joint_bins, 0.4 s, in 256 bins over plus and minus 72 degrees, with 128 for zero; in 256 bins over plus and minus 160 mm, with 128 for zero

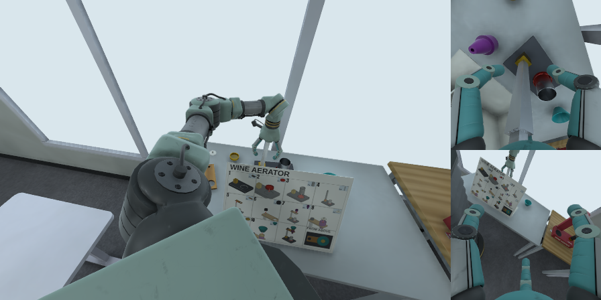R joints 11 63 31 125 -89 97 -138, 361 -296 438, 39 82 -42, 89 -46 -5, 142, tips 0 -82 147, 71 41 147, -71 41 147. L joints 61 62 -67 74 -132 100 25, 492 506 114, 0 -1 -100, 69 72 -1, 80, tips 0 48 147, 42 -24 147, -42 -24 147. Torso joints 448. Base. Head 63 44. Camera 59 71 688, 32 64 -69, 89 -45 0

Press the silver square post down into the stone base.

127 127 130 128 128 129 127 255 128 128 128 128 128 128 128 128 128 145 133 125 137 124 147 123 145 128 128 128 128 128 128 128 128 128 128 128 128 128 128 128
